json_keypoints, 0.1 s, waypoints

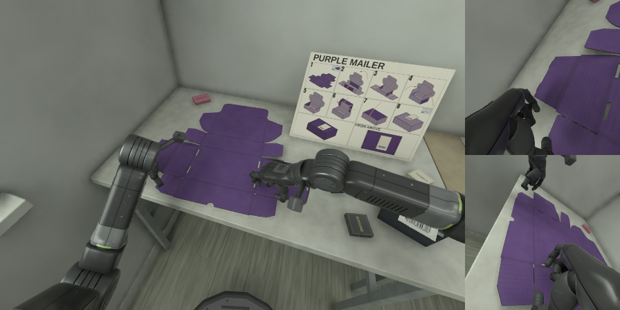R 434 -80 20, 4 6 -100, 58 81 7, 30, tips 16 16 107, 16 78 108, 6 44 75, -10 40 66, -21 39 60. L 469 273 21, -4 -5 -100, -71 -70 7, 30, tips 16 -16 107, 16 -78 107, 6 -44 74, -10 -40 66, -21 -39 59. Base. Head 3 44. Camera 108 4 544, 67 4 -74, 5 -100 0
{"right": {"points": [428.6, -86.6, 139.9, 419.3, -99.9, 18.4, 448.1, -59.7, 22.0], "thumb": [15.6, 16.2, 106.8], "index": [16.0, 78.1, 107.8], "middle": [6.3, 43.5, 74.5], "ring": [-9.8, 39.9, 66.3], "little": [-21.3, 39.2, 59.8]}, "left": {"points": [474.5, 279.1, 140.3, 451.6, 255.5, 22.3, 486.9, 290.5, 18.9], "thumb": [15.6, -15.9, 106.9], "index": [16.2, -77.5, 107.3], "middle": [6.3, -43.7, 74.1], "ring": [-9.7, -40.0, 65.8], "little": [-21.2, -39.2, 59.3]}, "base": [0.0, 0.0, 0.000], "head": [0.052, 0.768]}

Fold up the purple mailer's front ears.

{"right": {"points": [427.4, -86.2, 138.3, 417.8, -99.4, 16.9, 446.4, -59.5, 20.3], "thumb": [16.4, 16.0, 107.3], "index": [16.1, 78.8, 108.1], "middle": [6.3, 43.8, 74.9], "ring": [-9.7, 40.6, 65.7], "little": [-20.9, 39.2, 59.0]}, "left": {"points": [473.6, 279.1, 138.9, 450.1, 255.6, 20.9, 485.3, 290.4, 17.4], "thumb": [15.7, -15.9, 107.0], "index": [15.9, -77.4, 107.3], "middle": [6.3, -44.1, 74.3], "ring": [-9.7, -40.1, 66.4], "little": [-20.4, -38.9, 58.6]}, "base": [0.0, 0.1, 0.000], "head": [0.058, 0.767]}
